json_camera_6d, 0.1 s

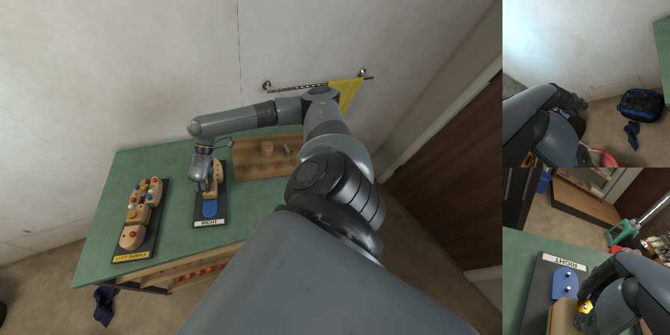R -168 70 649, 1 64 77, -34 73 -60, 16, tips 16 30 123, 25 62 124, 6 63 124, -13 41 58. L -559 333 80, 0 64 77, 79 47 -39, 96, tips 17 13 122, 29 -106 123, 6 -107 125, -18 -107 121. Base. Head -52 50. Camera 631, 0 -64 -77
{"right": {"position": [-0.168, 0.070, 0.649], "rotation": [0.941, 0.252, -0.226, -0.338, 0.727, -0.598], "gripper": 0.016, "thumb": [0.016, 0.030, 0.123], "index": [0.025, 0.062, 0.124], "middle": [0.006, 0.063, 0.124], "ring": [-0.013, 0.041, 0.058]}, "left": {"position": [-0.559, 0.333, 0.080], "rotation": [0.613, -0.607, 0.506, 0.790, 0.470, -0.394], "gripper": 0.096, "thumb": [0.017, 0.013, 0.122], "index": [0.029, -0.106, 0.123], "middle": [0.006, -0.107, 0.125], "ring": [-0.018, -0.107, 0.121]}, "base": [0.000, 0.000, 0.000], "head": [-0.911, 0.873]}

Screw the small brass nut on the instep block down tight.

{"right": {"position": [-0.167, 0.071, 0.649], "rotation": [0.722, 0.528, -0.447, -0.692, 0.556, -0.461], "gripper": 0.001, "thumb": [0.021, 0.054, 0.115], "index": [0.024, 0.050, 0.120], "middle": [0.006, 0.053, 0.120], "ring": [-0.013, 0.042, 0.057]}, "left": {"position": [-0.560, 0.333, 0.080], "rotation": [0.613, -0.606, 0.507, 0.790, 0.470, -0.394], "gripper": 0.096, "thumb": [0.017, 0.013, 0.122], "index": [0.029, -0.106, 0.123], "middle": [0.006, -0.107, 0.125], "ring": [-0.018, -0.107, 0.121]}, "base": [0.000, 0.000, -0.001], "head": [-0.911, 0.873]}
